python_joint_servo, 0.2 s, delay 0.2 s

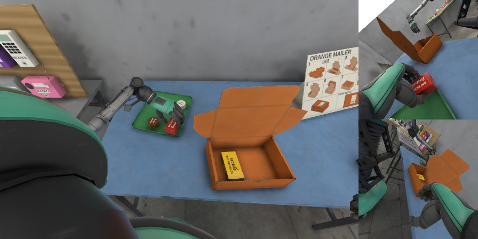R joints 7 59 -5 96 108 -85 -81, 382 -311 132, -1 20 -98, 3 98 20, 57, tips 15 11 124, 21 83 125, 4 83 125, -13 84 122, -27 86 109. L joints 14 40 0 77 95 -89 -91, 436 316 67, 9 -31 -95, -13 94 -32, 47, tips 16 -17 124, 21 -79 125, 4 -80 125, -13 -81 122, -27 -78 109. Torso joints 326. Base. Head 33 46. Camera 91 44 581, 55 38 -74, 54 -84 -3
right.servo_j([0.125, 1.037, -0.088, 1.674, 1.879, -1.491, -1.417])
right.gripper.move(0.057)
right.move_thumb(0.015, 0.011, 0.124)
right.move_index(0.021, 0.083, 0.125)
right.move_middle(0.004, 0.083, 0.125)
right.move_ring(-0.013, 0.084, 0.122)
right.move_little(-0.027, 0.086, 0.109)
left.servo_j([0.243, 0.707, -0.002, 1.344, 1.664, -1.548, -1.590])
left.gripper.move(0.047)
left.move_thumb(0.016, -0.017, 0.124)
left.move_index(0.021, -0.079, 0.125)
left.move_middle(0.004, -0.080, 0.125)
left.move_ring(-0.013, -0.081, 0.122)
left.move_little(-0.027, -0.078, 0.109)
torso.move(0.326)
base.move(0.000, 0.000, 0.000)
head.move(0.569, 0.797)

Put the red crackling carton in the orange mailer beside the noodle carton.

right.servo_j([0.127, 1.036, -0.090, 1.672, 1.878, -1.492, -1.417])
right.move_index(0.021, 0.082, 0.125)
right.move_ring(-0.013, 0.085, 0.122)
left.servo_j([-0.286, 0.637, 0.254, 1.960, 1.704, -1.363, -1.497])
left.gripper.move(0.033)
left.move_thumb(0.016, -0.030, 0.122)
left.move_index(0.021, -0.072, 0.125)
left.move_middle(0.004, -0.078, 0.125)
left.move_ring(-0.013, -0.079, 0.122)
head.move(0.568, 0.797)
